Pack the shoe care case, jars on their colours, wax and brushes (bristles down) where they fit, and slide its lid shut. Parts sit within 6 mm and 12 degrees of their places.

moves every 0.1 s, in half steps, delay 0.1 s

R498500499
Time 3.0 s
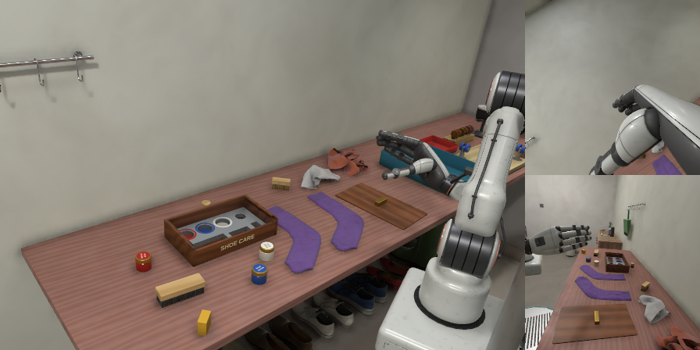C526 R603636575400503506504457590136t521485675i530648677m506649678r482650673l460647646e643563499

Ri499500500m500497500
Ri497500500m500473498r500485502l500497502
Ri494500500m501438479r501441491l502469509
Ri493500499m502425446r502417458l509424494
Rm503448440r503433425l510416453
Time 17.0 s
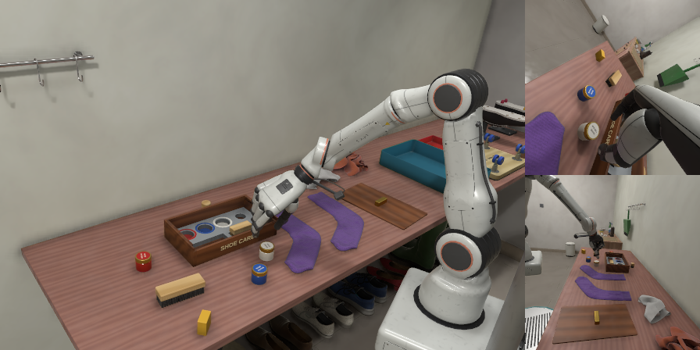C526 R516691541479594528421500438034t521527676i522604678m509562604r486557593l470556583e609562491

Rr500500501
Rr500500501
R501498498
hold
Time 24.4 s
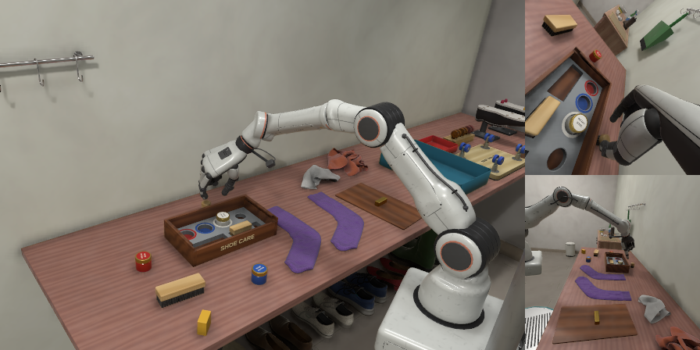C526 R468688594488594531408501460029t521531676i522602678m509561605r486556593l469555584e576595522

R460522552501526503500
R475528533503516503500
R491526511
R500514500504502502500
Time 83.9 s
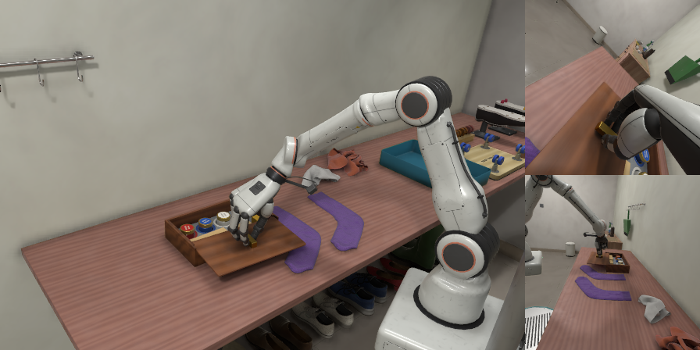C526 R501694537489599512422499438014t523544676i534579679m508578678r486561579l469559572e595569500

R507498494500498500500
R510496491500496500500
R514496489500496500500
R515498487500494500500
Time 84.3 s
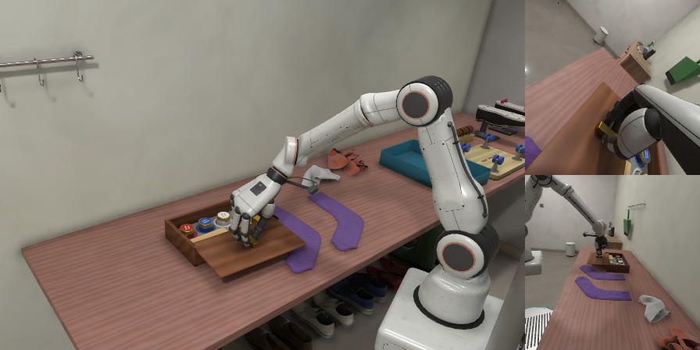C526 R502694536489599512423499436014t522544676i535579679m508578678r486561579l469559572e596569499

R515498487500494500500
R513498490498496499500
hold
R503498497
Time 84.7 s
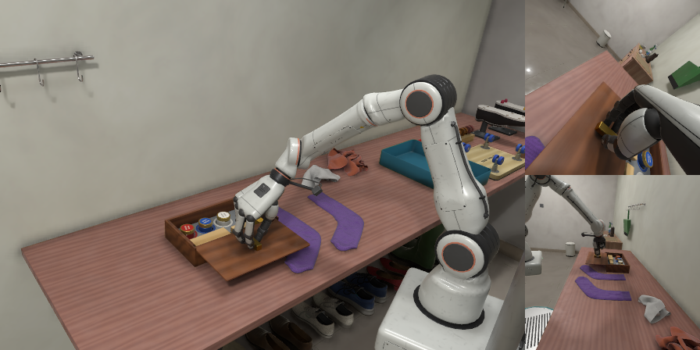C526 R504694534489599511425499434014t522544676i535579679m508578678r486561579l469559572e596568499

hold
hold
R498498506
R493496512500498500500
R488496517
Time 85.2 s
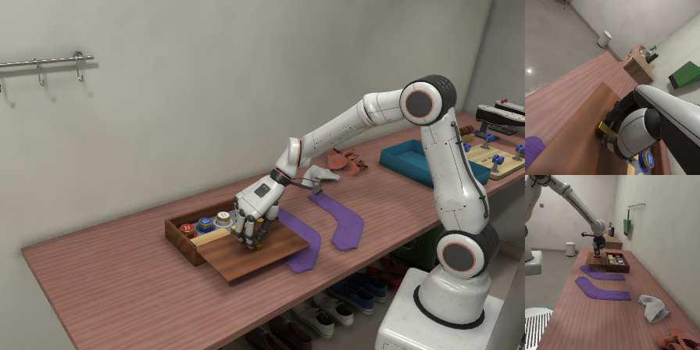C526 R504694534489599511425499434014t522543676i535579679m508578678r486561579l469559572e596569499

R486498518
R485498520
R485498520
R491496511
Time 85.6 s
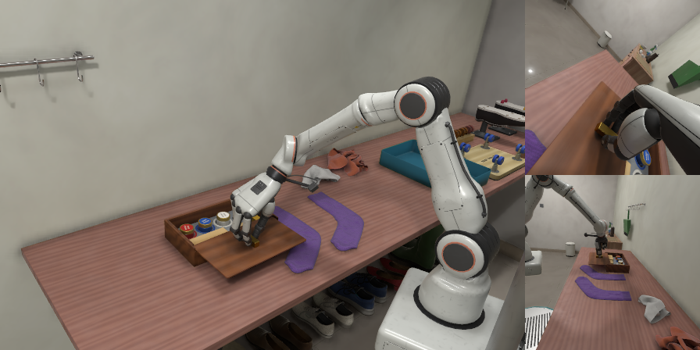C526 R501694539489599511426499433014t522543676i535578678m508578678r486561579l469559572e593571502

R498496504
hold
hold
R497498503499502502500
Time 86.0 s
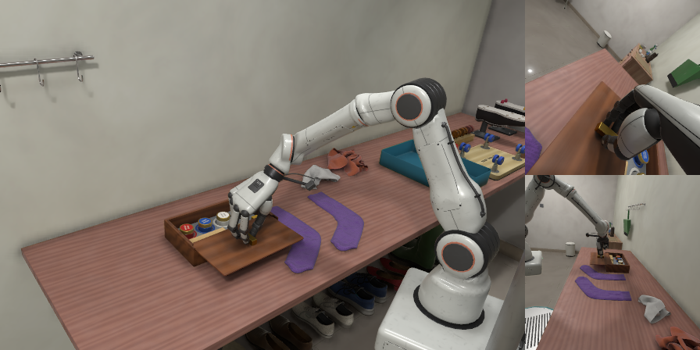C526 R500694540489599511426499433014t522543676i535578678m508578678r486561579l469559572e593571502

R491498507499504502500
R485496515500506500500
R482496521
R481496524500502500500
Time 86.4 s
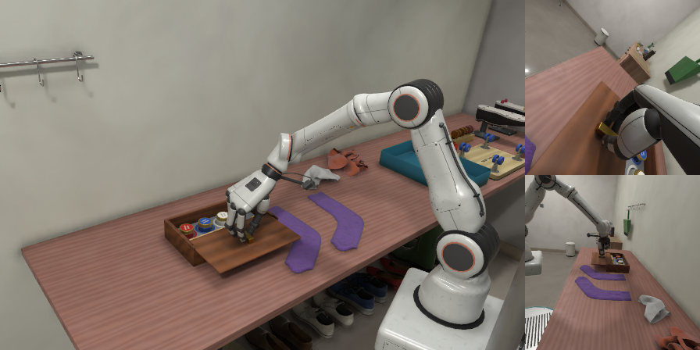C526 R497694543489599511424499436014t522543676i535578678m508578678r486561579l469559572e591573504

R479498528
R479498528
R483498525
R489496515
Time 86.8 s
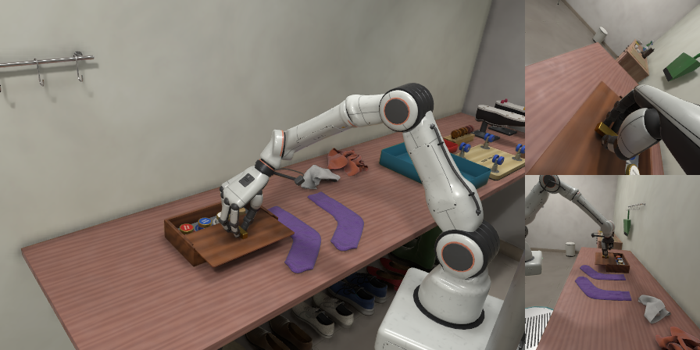C526 R492694549490599510423499436014t522543676i535578678m508578678r486561579l469559572e587577508

hold
hold
hold
R494498508
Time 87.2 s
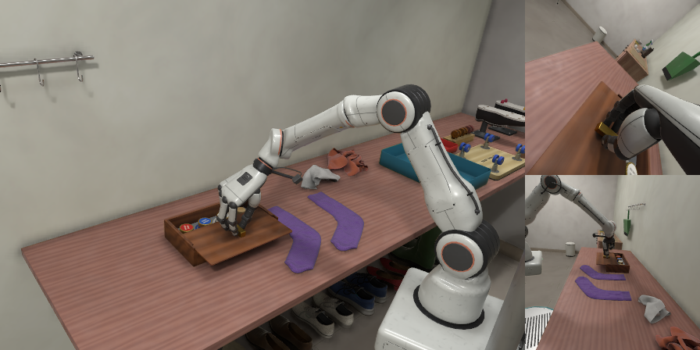C526 R491694549489599511423499436014t521543676i535578678m508578678r486561579l469559572e587577508

R487498520
R478496532500502500500
R469496541
R467498545
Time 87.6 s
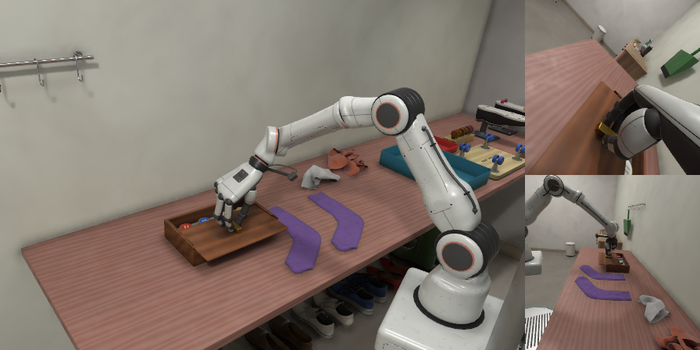C526 R486693556490599511423499437014t521543676i535578678m508578678r486561579l469559572e583582512

R468498543
R473496536
R479496528
R486496518
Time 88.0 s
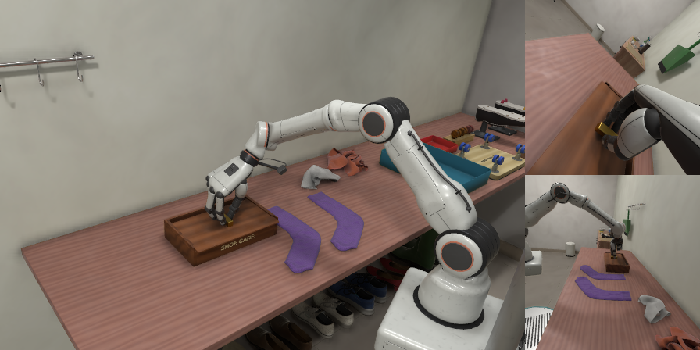C526 R480694564490599510423499437014t521543676i535578678m508578678r486561579l469559572e579589517

R491496511
R498498506
hold
Rt500527491i496487495
hold
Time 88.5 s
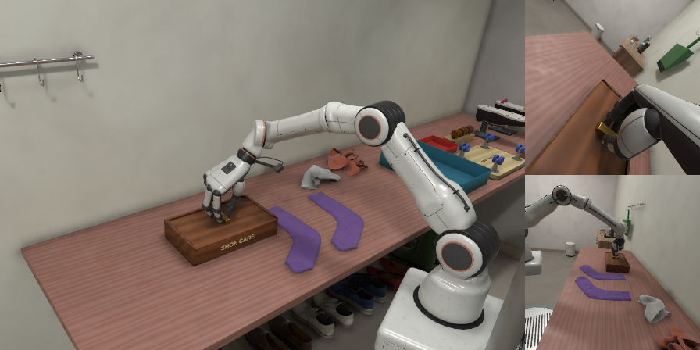C526 R478694566490599511423499437014t521543676i534578678m508578678r486561579l469559572e578591518

Rt500521494i497490496m500489494
Rt500507498i500497499m500496498
Rt500499500i501500500m499500500
Rt500499500i501501500m499501500
Rt500499500i500502500m500502500
Rt500498500i500502500m500502500
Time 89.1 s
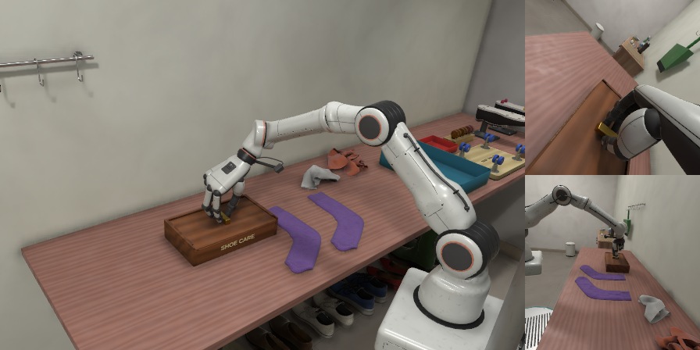C526 R478694566490599511423499437018t522541677i535581679m508580678r486561579l469559572e578591518

Rt500496500i500506500m500506500r500499502l500499502
Rt500498500i500508500m500508500r500496504
Rt500501500i499506499m501506500r500498508l501498507
Rt500504500r500499506l501499505
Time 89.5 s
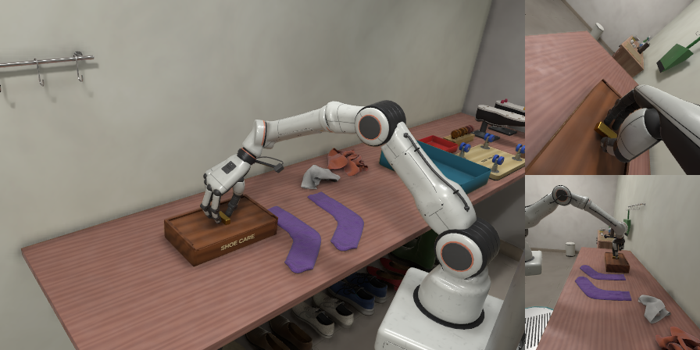C526 R478693566490599511423499437028t522538677i534588678m508588678r486557584l469557576e578591518

R501496498t500505500r500500504
R501488498r500500503l501498504
R501474498t499503500r500500503l501499505
R503454499t499503500r500500503l501499504
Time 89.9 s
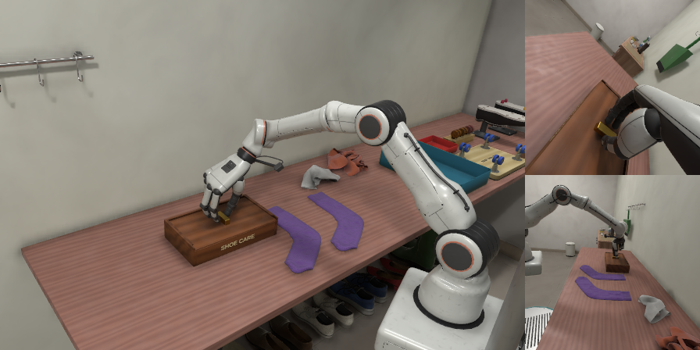C526 R478691566490599511423499437025t522543677i534589678m509589678r486558590l470555582e578590518

R503436497t499498500i500503500m500504500r500500503l500500502
R509420495t500491500i500509500m500509500r500500503l500500501
R517410490t500486500i500514500m500514500
R530410482t500486500i500514500m500514500
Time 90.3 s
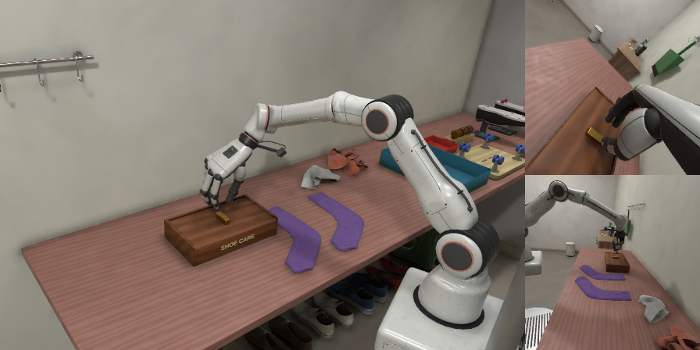C526 R480675565489599511422499437041t521535677i534598678m509598678r486558593l470555584e583584514

R542420474
R550436470
R554452467
R542472474
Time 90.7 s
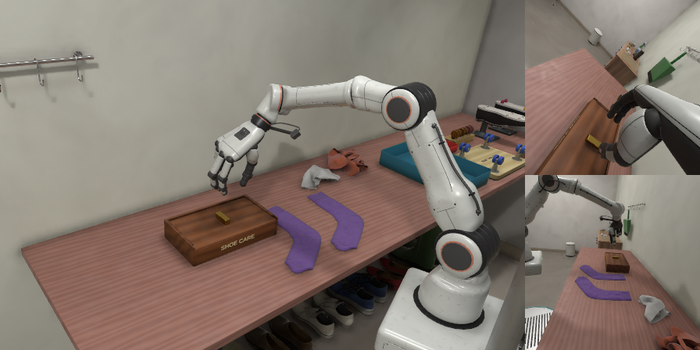C526 R490660559489599511422498437059t521527677i534607678m509607678r486558593l470555584e592573506

R527486483
R515496491
hold
hold
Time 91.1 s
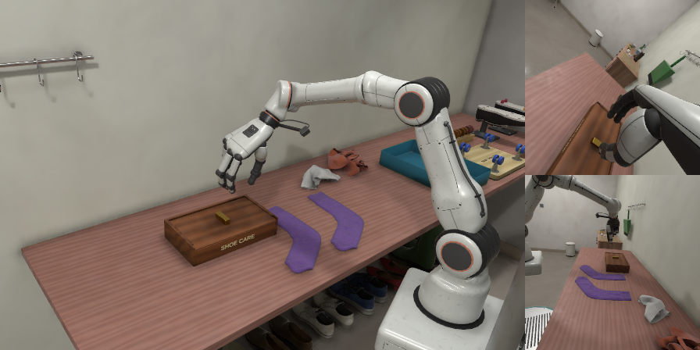C526 R493659557489599511422499437059t521526677i534607678m509607678r486558594l470555584e595571504

hold
hold
hold
hold
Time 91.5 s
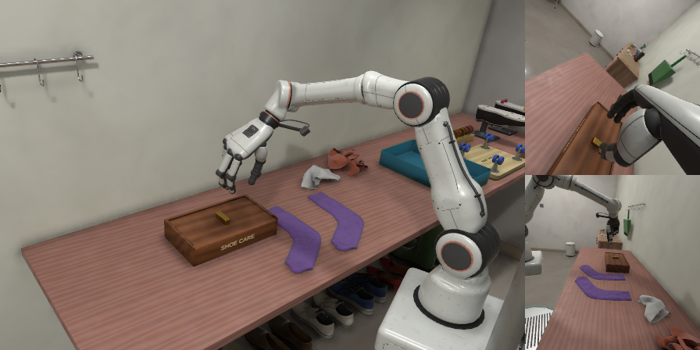C526 R493659557490599511422499437059t521526677i534607678m509607678r486558594l470555584e595571504

hold
hold
hold
hold
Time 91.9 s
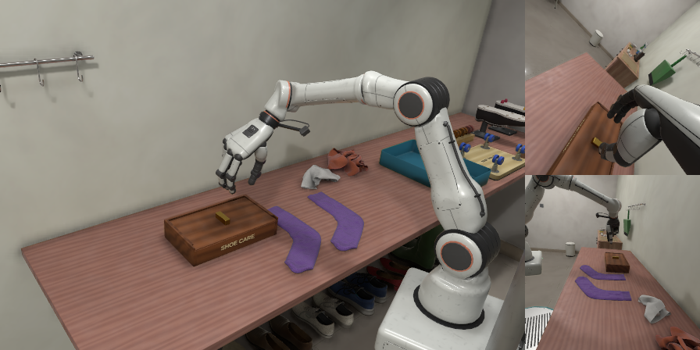C526 R493659557490599511422499437059t521526677i534607678m509607678r486558594l470555584e595571504

done
